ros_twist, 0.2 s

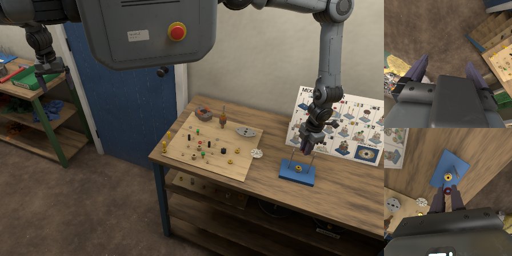R -59 -585 155, 0 0 -100, -99 -11 0, 19. L 318 388 385, 0 0 -100, 0 -100 0, 94. Base. Camera -754 51 995, 74 -16 -66, -22 -98 -1

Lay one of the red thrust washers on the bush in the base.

right_twist: {linear: {x: -0.002, y: 0.000, z: -0.212}, angular: {x: 0.00, y: 0.00, z: 0.00}}
right_gripper: {position: 0.014}
left_twist: {linear: {x: 0.000, y: 0.000, z: 0.000}, angular: {x: 0.00, y: 0.00, z: 0.00}}
left_gripper: {position: 0.094}
cmd_vel: {linear: {x: 0.000, y: 0.000}, angular: {z: 0.00}}
